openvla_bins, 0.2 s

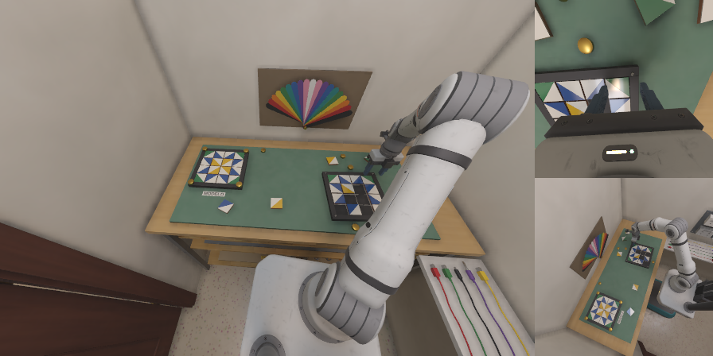R 472 -25 793, 0 62 79, 100 1 -1, 58. Base. Camera 672, 0 -62 -78

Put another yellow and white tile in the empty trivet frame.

153 111 137 128 124 123 134 128 128 128
